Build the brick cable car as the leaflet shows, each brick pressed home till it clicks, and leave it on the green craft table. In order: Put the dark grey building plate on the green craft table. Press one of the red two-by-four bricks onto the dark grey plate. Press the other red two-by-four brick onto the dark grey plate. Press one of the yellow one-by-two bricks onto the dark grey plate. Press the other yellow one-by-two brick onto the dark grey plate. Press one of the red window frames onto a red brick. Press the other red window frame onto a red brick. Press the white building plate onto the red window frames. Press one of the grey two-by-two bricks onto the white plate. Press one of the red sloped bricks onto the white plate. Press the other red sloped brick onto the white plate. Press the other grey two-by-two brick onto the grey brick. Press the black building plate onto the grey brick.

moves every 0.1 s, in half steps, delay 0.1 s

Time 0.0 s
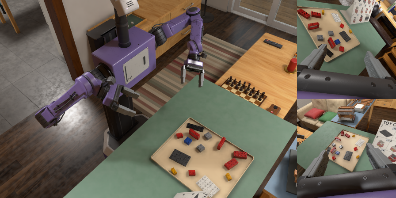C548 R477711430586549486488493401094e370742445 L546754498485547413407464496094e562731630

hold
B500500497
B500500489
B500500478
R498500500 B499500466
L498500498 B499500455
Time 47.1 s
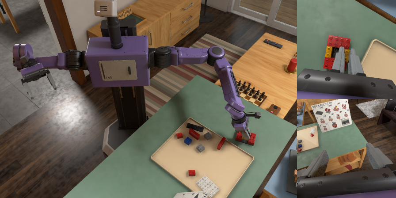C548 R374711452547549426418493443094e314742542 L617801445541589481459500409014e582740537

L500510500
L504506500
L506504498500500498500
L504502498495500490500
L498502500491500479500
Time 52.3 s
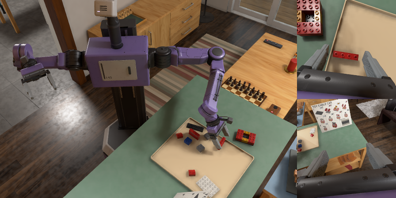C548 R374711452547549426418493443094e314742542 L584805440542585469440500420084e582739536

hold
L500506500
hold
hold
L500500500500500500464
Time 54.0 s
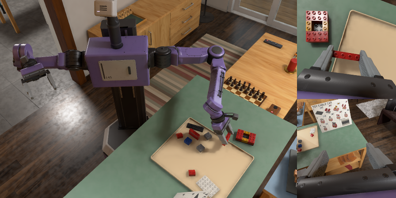C548 R374711452547548426418493443094e314742542 L597794441543585471445500417063e582739540

L633482518500480500500
L633490518500480498500
L625494517500482498500
L607502514500486498500
L585508511500488498500
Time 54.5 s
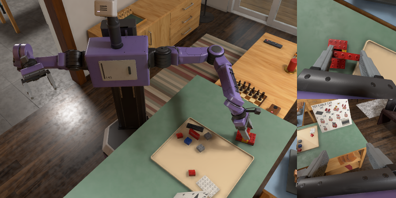C548 R374711452547548426418493443094e314742542 L622793445547585477456500410063e582740540

L558512507
L534512504
L514508503500498500500
L504504500
hold
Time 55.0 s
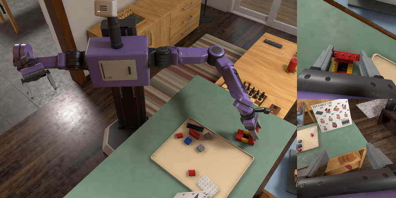C548 R374711452547548426418493443094e314742542 L628795446548585479459500409063e582740539

hold
L500508500
L498516500
L498520500
L500518500
L500514500
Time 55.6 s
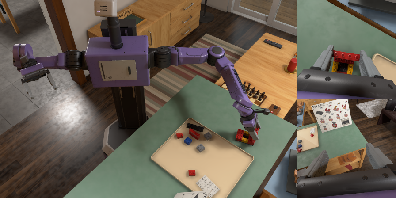C548 R374711452547549426418493443094e314742542 L628797446548585479459500409063e582740538

L500510500
L500508500
L500508500
L500510500
L500512500
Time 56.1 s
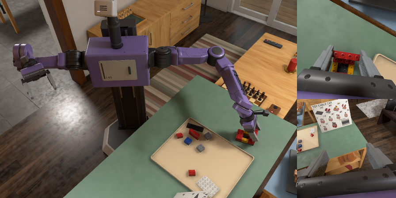C548 R374711452547549426418493443094e314742542 L628800446548585479459500409063e582740538

L500516502
L500520500
L500524500502500504500
L502524500
L500524502
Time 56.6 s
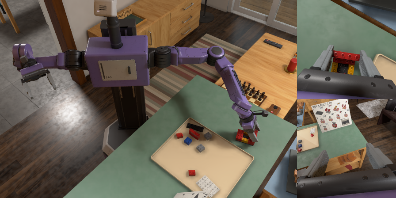C548 R374711453547548426418493443094e314742542 L628800446548585478459500409063e582740538

hold
hold
L500514502
L500504502502498502511
L500502502
L502498500500500500500
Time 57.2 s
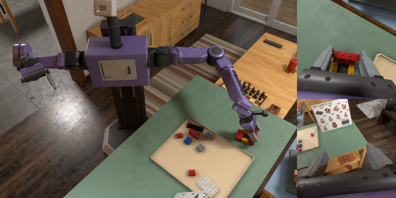C548 R374711452547548426418493443094e314742542 L628801446548585479459500409074e582740538

L500494500
hold
hold
hold
hold
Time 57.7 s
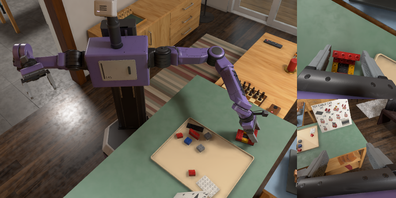C548 R374711452547548426418493443094e314742542 L628800446548585478459500409074e582740538

hold
hold
L498488500
L496476500500498500500
L486454503500494502500
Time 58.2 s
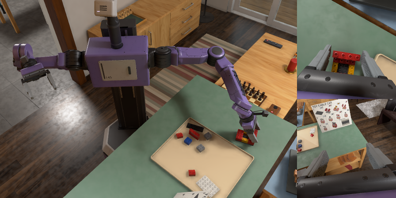C548 R374711452547549426418493443094e314742542 L628800446548585478459500409074e582740539

L470442506500486502503
L443446511502474504500
L421462513502464504500
L403482516504456506500
L395496518502452506500
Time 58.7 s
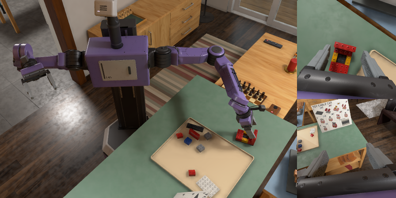C548 R374711452547549426418493443094e314742542 L618790448549586486473500404077e582739538

L389504519502450508500
L387508521502450508503
L385508521502450508500
L387508519502450508500
L385508519500450508500
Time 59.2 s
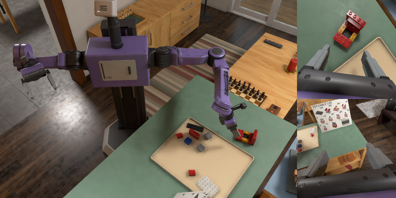C548 R374711452547549426418493443094e314742542 L593791452546589505512499401080e582738532

L385508519500448508500
L385510519500448508500
L385510519500448508503e491498451
Re502504496 L383514519500450506500e491502453
L385516517498450506500
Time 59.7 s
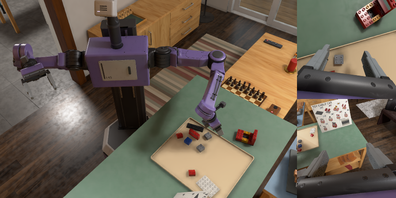C548 R374711452547549426418493443094e314743542 L569792455537591519547499412083e580737523

L391520516498454506500
L403522514498458506500
L429522512498470506500
L455520507500480504500
L478514503500490502500
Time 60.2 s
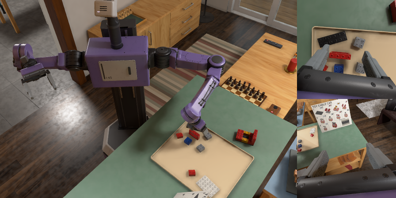C548 R374711452547549426418493443094e314743542 L552796458528592525568500426083e579738515

hold
hold
hold
L498510502
L496522502
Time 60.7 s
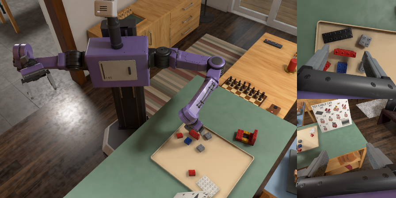C548 R374711452547548426418493443094e314743542 L550798458527593526570500429083e578738515

L496532500
L498536500
L500534500
L500530500
L500522500
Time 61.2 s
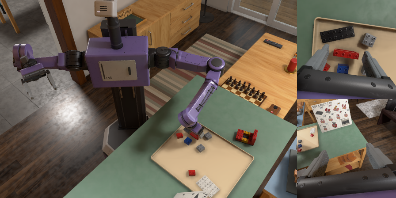C548 R374711452547549426418493443094e314743542 L549805458527593526570500428083e578739514

L500514500
hold
hold
hold
L500500500500500500465
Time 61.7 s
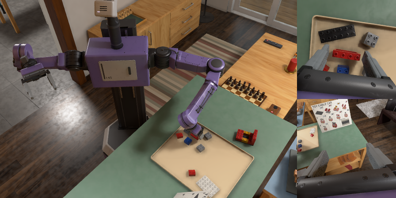C548 R374711452547549426418493443094e314743542 L549806458527593526570500428083e578740514

hold
hold
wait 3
L502490500
L506478500500502500500
L518466499500510500500
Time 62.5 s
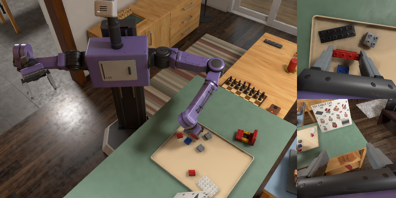C548 R374711452547549426418493443094e314743542 L550805458527593526570500428063e578739514

L534458500500520500500
L554460497500532500500
L570466496500540500500
L580474495500544500500
L584478495500546500500
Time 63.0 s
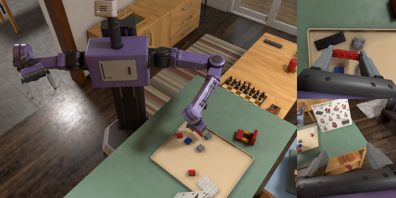C548 R374711452547548426418493443094e314743542 L559798457531593521555500417063e580738521

L586482495500548498500
L586482495500550498500
L584486495500550498500
L585486493500548500500
L584490495500548500500
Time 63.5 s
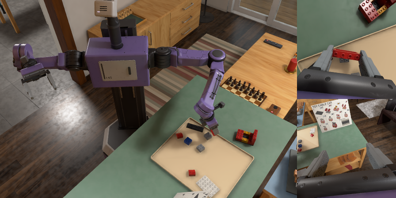C548 R374711452547548426418493443094e314743542 L577794456536593509523500403063e582738533

L585492493498548500500e503500548
L582494495498548498500e503498548
L582496495498548498500e501496544
L582500495500548498500
L582502495500548500500
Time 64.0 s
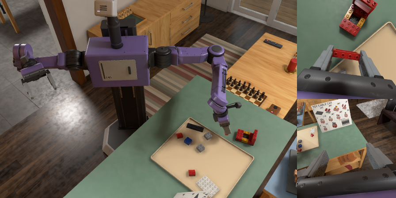C548 R374711452547548426418493443094e314743542 L594793455537593496488500401063e582738542

L576506495500544500500
L566510496498540500500
L548512497498528498500
L530512498498518498500
L514508499
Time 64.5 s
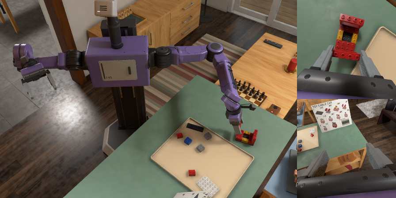C548 R374711452547548426418493443094e314743542 L609795455535593485460500409063e582739546

hold
L500502500
hold
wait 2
L500508500
L500514500502500502500
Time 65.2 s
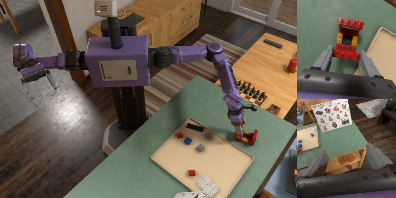C548 R374711452547549426418493443094e314743542 L610796454535592484458500409063e582739547

L500520500
L500518500
L500514500
L500510500
L498508500
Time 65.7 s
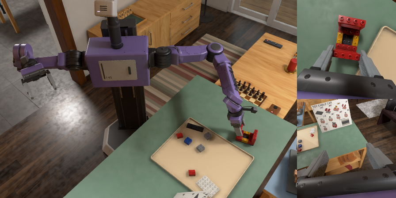C548 R374711452547549426418493443094e314743542 L610799454534593485458500409063e582739546

L500508500
L500510500
L500512500
L500516500
L500520500
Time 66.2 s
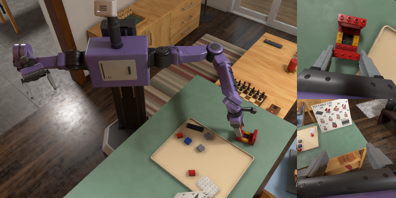C548 R374711452547548426418493443094e314743542 L609800455535592484458500409063e582739546

L502524500502500504500
L502524500
hold
hold
hold
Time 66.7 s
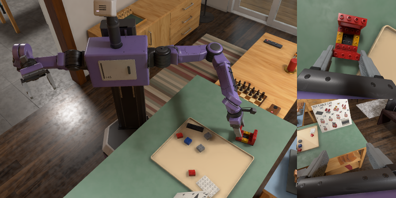C548 R374711453547548426418493443094e314743542 L609801455535593484458500409063e582739545

L502514500
L502504500500500502511
L502502500
hold
L498496500500500500500
hold
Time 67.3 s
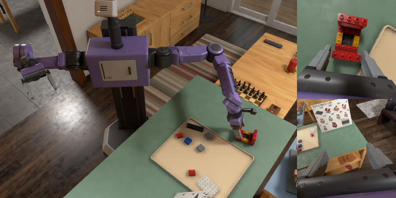C548 R375711452547549426418492443094e314743542 L610801454534593484458500409074e582740546

hold
hold
hold
hold
L500488500
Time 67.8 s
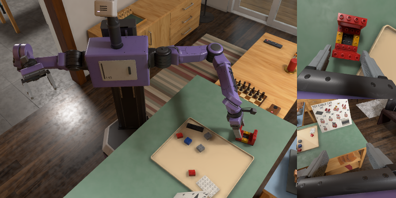C548 R374711452547549426418492443094e314743542 L609801454534593484458500409074e582740546

L498474498
L494450492500502500500
L489432483500504498500
L472430462498508498500
L456440439498512496503
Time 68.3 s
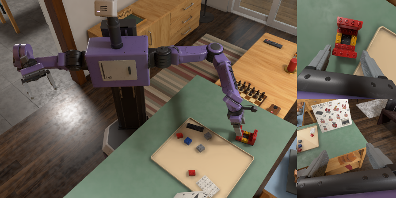C548 R374711452547549426418492443094e314743542 L608793453534593484457500410074e582739545

L439462416496516494500
L428484402496518492500
L422502393494520492500
L420514391494520492500
L420522391494520494500
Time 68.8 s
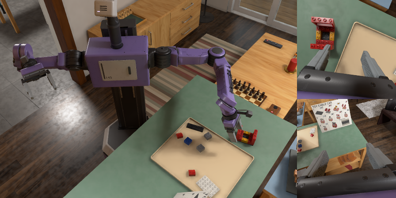C548 R374711452547549426418493443094e314743542 L594788432537590477445500416077e581737528

L420526391494522494504
L420528391494522494500e474502404
L420528391492522494503e468506406
L418528391492522494500e462510406
Re500502500 L418528391492520494500e453512407
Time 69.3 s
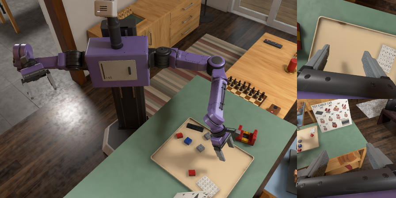C548 R374711452547549426418493443094e314743542 L579793411537588469434500424081e576737508

L418528391492520494500
L420528393492520494500
L426532399492520494503
L435534414492518496500
L454532437494514498500
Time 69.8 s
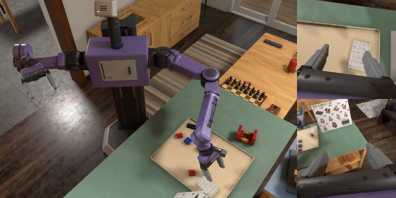C548 R374711452547549426418493443094e314743542 L563799389536584460424501435084e564740490

L472526462
L487518481
hold
hold
hold
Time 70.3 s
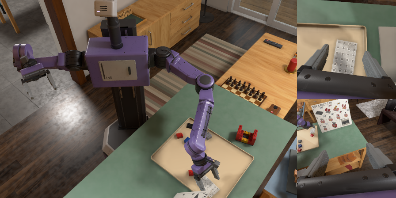C548 R374711452547549426418493443094e314743542 L557803382534583456421500438084e560742486

hold
L502514502
L502528502
L502538502
L500540500
L500530500
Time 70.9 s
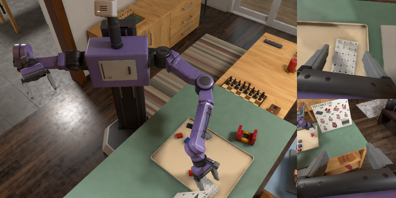C548 R374711452547549426418493443094e314743542 L558808382534583456421500438084e559744485

L500518500
hold
hold
hold
L500500500498500498464
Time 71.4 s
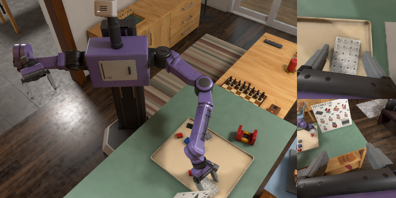C548 R374711452547549426418493443094e314743542 L558811382534583456421500438084e559745485

hold
hold
L500500500500500500500
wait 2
L502490502
L506478506
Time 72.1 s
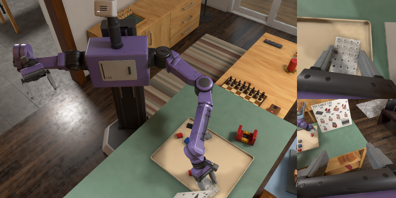C548 R374711452547549426418493443094e314743542 L558811382535583456421500438063e559745485

L519462521500496500500
L536452540500492500500
L558448566500486500500
L575450587500482500500
L586456599502478500500
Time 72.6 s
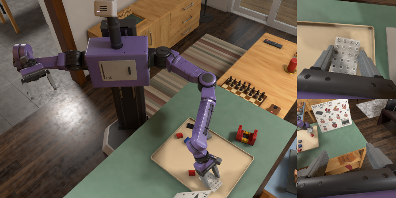C548 R374711452547549426418493443094e314743542 L566801391537582458425500433063e568740494

L590460606502476500500
L592466608502476500500
L594468608500476500500
L594472608500476500500
L596474608500476500500
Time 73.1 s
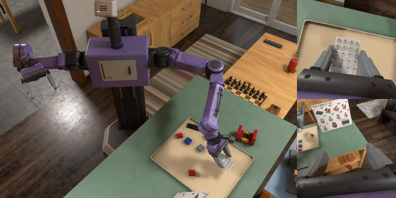C548 R374711452547548426418493443094e314743542 L585794414544583464437500422063e578737515

L596478610502476500500
L596480610502476500500
L592484608502476500500
L586488601500478500500
L575494587500482500500e506502572
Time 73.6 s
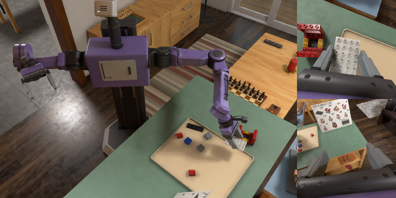C548 R374711452547549426418493443094e314743542 L602790434549583472450500413063e582738535

L560500570500484500500e503498556
L539506548
L524510527
L511508513
L506504504500498500500
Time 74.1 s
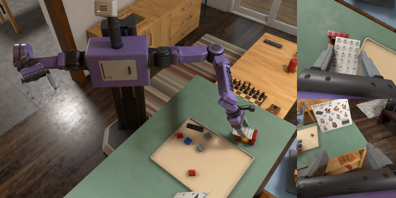C548 R374711452547549426418493443094e314743542 L612790446551583476457500410063e582738543

hold
hold
hold
hold
L508502502
L516504507
